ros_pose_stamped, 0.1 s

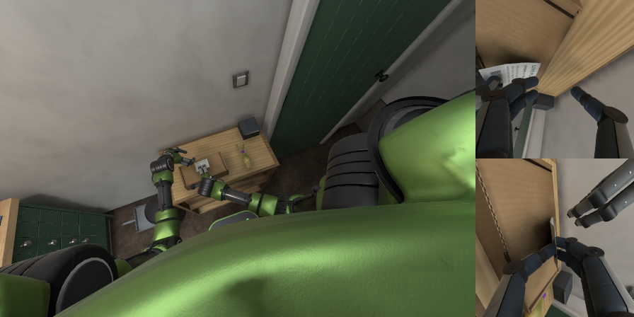R 451 57 146, 86 7 -50, 50 4 86, 0, tips 0 -5 143, 12 6 146, -12 5 147. L 546 116 161, 21 -52 -83, 91 41 -2, 50, tips 0 34 145, 12 -33 147, -12 -33 147. Base. Camera 88 -19 1027, 38 -13 -92, -33 -95 0
right_pose: {position: {x: 0.4513, y: 0.0573, z: 0.1457}, orientation: {x: 0.588, y: 0.637, z: 0.367, w: 0.338}}
right_gripper: {position: 0.0000}
right_thumb: {thumb_x: 0.0000, thumb_y: -0.0055, thumb_z: 0.1434}
right_index: {index_x: 0.0115, index_y: 0.0059, index_z: 0.1458}
right_middle: {middle_x: -0.0115, middle_y: 0.0054, middle_z: 0.1465}
left_pose: {position: {x: 0.5460, y: 0.1160, z: 0.1613}, orientation: {x: 0.517, y: 0.804, z: -0.167, w: 0.241}}
left_gripper: {position: 0.0501}
left_thumb: {thumb_x: 0.0000, thumb_y: 0.0342, thumb_z: 0.1455}
left_index: {index_x: 0.0115, index_y: -0.0330, index_z: 0.1466}
left_middle: {middle_x: -0.0115, middle_y: -0.0330, middle_z: 0.1466}
base: {forward: 0.0000, left: 0.0000, turn_left: 0.000}

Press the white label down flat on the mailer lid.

right_pose: {position: {x: 0.4470, y: 0.0578, z: 0.1363}, orientation: {x: 0.621, y: 0.671, z: 0.300, w: 0.273}}
right_thumb: {thumb_x: 0.0000, thumb_y: 0.0117, thumb_z: 0.1343}
right_index: {index_x: 0.0115, index_y: -0.0139, index_z: 0.1349}
right_middle: {middle_x: -0.0115, middle_y: -0.0154, middle_z: 0.1355}
left_pose: {position: {x: 0.5438, y: 0.0942, z: 0.1476}, orientation: {x: 0.510, y: 0.809, z: -0.165, w: 0.242}}
left_thumb: {thumb_x: 0.0000, thumb_y: 0.0343, thumb_z: 0.1454}
left_index: {index_x: 0.0115, index_y: -0.0331, index_z: 0.1465}
left_middle: {middle_x: -0.0115, middle_y: -0.0327, middle_z: 0.1465}
